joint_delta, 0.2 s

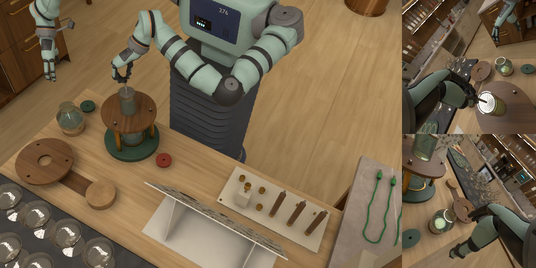R joints 37 100 -54 104 126 -38 -21, 432 -429 231, 0 0 -100, 84 54 0, 75, tips 13 -4 104, 18 83 106, 3 83 105. L joints 82 12 -56 101 87 -117 106, 397 -138 332, -5 0 -100, -89 46 4, 6, tips 13 -30 105, 18 -48 106, 5 -50 106. Torso joints 309. Base. Camera 1005 438 1115, -56 -26 -79, -51 85 8

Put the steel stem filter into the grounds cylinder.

R500500500500500500500501t500500500m500500500 L464497477503449528485494t500491497i499503499m500506497 B500500500
